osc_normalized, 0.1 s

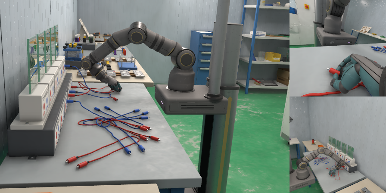R 375 -109 2, -41 -36 -84, -66 75 0, 2, tips 15 28 90, 15 47 91, 6 37 53. Base. Camera 502 1585 439, -16 -95 -26, -99 15 5

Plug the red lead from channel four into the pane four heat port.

[0.018, 0.006, 0.084, -0.013, -0.039, -0.139, 1.00, 0.000, 0.000, 0.000, 0.000, 0.000, 0.000, 0.000, 0.000, 0.000, 0.000, 0.000, 0.000]
